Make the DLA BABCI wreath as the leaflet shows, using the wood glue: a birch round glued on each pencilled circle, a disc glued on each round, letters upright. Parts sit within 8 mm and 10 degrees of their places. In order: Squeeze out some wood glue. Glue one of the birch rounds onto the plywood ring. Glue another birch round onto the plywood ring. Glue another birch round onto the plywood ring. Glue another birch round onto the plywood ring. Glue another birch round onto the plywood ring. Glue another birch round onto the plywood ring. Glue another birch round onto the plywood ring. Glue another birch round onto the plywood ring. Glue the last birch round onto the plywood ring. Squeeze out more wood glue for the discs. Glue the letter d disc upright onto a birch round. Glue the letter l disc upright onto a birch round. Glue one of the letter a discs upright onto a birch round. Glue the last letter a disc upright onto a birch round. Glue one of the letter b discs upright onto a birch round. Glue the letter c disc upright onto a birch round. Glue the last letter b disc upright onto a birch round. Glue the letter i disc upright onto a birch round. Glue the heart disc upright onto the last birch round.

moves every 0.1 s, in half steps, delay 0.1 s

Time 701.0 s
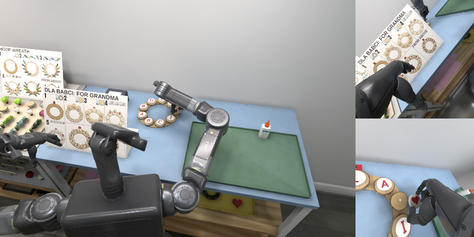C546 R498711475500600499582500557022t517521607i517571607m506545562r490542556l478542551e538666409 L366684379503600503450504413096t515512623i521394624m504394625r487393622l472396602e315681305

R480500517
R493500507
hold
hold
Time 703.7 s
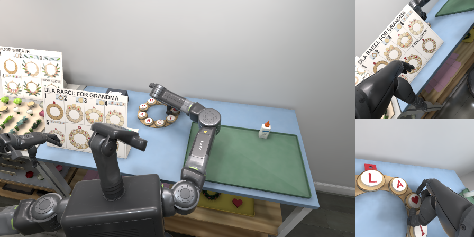C546 R493718479500600500581500558029t516517607i516576607m506545562r490542556l478542551e532670412 L366684379503600503450504413096t515512623i521394624m504394625r487393622l472396602e315681305

Rm500500506l500498504
Rm500500506l501498504
Rm500500505r500500502l501498503
Rm500499504r500500502l501499503
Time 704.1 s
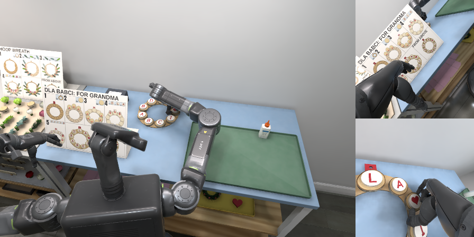C546 R493718479500600500581500558029t516516607i516577608m506544571r490540562l478539556e532670412 L366684379503600503450504413096t515512623i521394624m504394625r487393622l472396602e315681305

Rr500500502
Rm500500502r500500502
Rm500500501r500500502l500500501
R502490499r500500502
R502476499l500501501
R505454497500498500500t499495506i499506506
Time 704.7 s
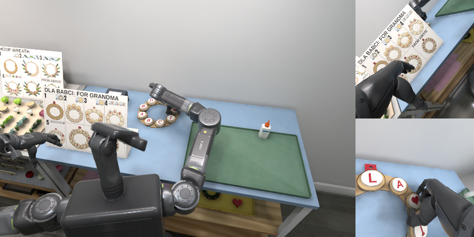C546 R493717479500600500581500558029t516516607i516577608m506544574r490540565l479538559e532670412 L366684379503600503450504413096t515512623i521394624m504394625r487393622l472396602e315681305

R508432490500496500500t499491512i499511514e505464490
R523426473500486500500t499487515i500511515
R546434450500470500500t499489511
R574454422500454500500t502494506i500505504
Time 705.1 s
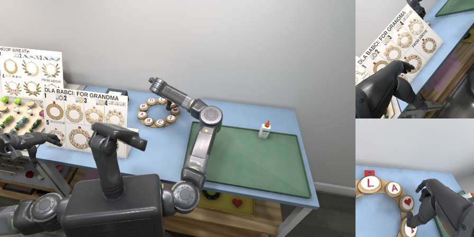C546 R494706477500600500579500561044t515507619i515589621m506544574r490540566l479539559e534664410 L366685379503600503450504413096t515512623i521394624m504394625r487393622l472396602e315681305

R593466403501440502500t501499502
R601476394498434501500t500499500
R603478390498432501500e639534367
R603480390498436501500e618542354
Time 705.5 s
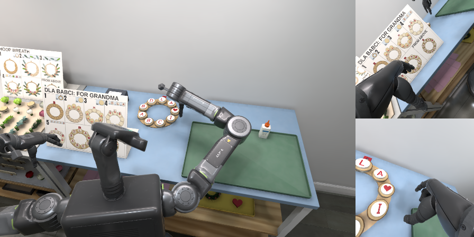C546 R511699461500600500552500585052t516502625i515594625m506544574r490540566l479539559e561666393 L366684379503600503450504413096t515512623i521394624m504394625r487393622l472396602e315681305

R602480388500438500500
R600480392500450500500
R593480401500468500500
R582484413498484501500
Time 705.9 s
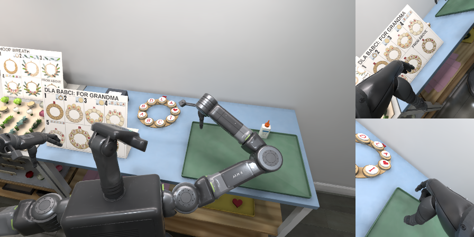C546 R531696440500600501514499599054t515500624i515594625m506544574r490540566l479539559e582675365 L366684379503600503450504413096t515512623i521394624m504394625r487393622l472396602e315680304

R569486426497492499500
R551488442
R535490461
R521496477
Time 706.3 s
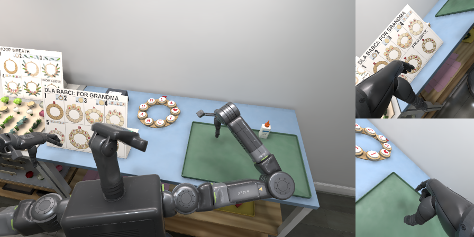C546 R545693424500600501506499600054t515500624i515594625m506544574r490540566l479539559e587684346 L366684379503600503450504413096t515512623i521394624m504394625r487393622l472396602e315680305

R510498489e503510493
R502498496e501506502
Re500502504
hold
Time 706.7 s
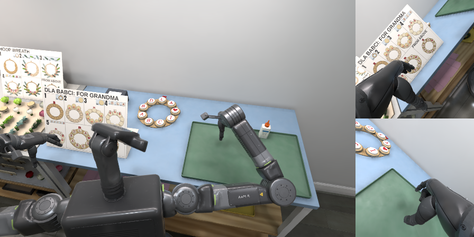C546 R548693422500600500506500600054t515500624i515594625m506544574r490540566l479539559e588685345 L366684379503600503450504413096t515512623i521394624m504394625r487393622l472396602e315681305

hold
hold
hold
R498498501
R497498499
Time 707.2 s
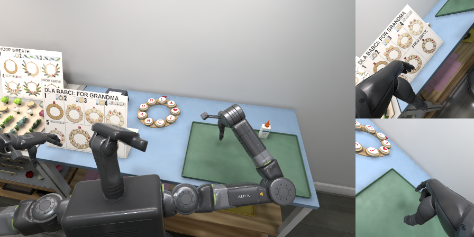C546 R548693422500600500507500600054t515500624i515594625m506544574r490540566l479539559e588685345 L366684379503600503450504413096t515512623i521394624m504394625r487393622l472396602e315681305

R497498499
hold
hold
hold
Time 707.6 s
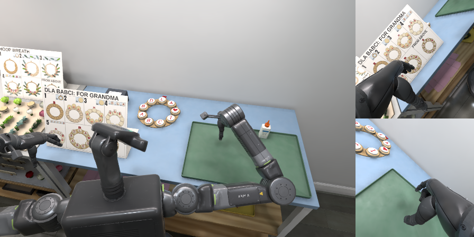C546 R547692422500600500507500600054t515500624i515594625m506544574r490540566l479539559e588685345 L366684379503600503450504413096t515512623i521394624m504394625r487393622l472396602e315681305

hold
hold
hold
hold
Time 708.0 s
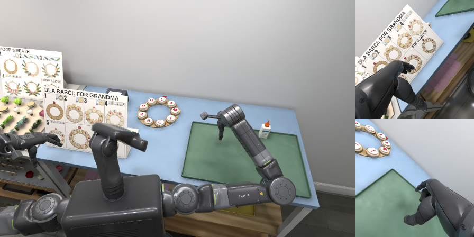C546 R547693422500600500507500600054t515500624i515594625m506544574r490540566l479539559e588685345 L366684379503600503450504413096t515512623i521394624m504394625r487393622l472396602e315681305

hold
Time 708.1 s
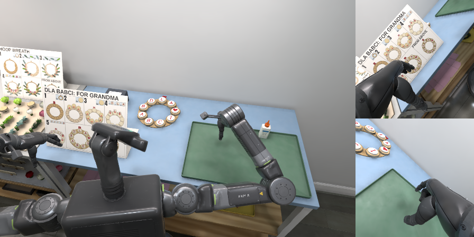C546 R547693422500600500507500600054t515500624i515594625m506544574r490540566l479539559e588685345 L366684379503600503450504413096t515512623i521394624m504394625r487393622l472396602e315681305

hold
hold
hold
hold
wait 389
done
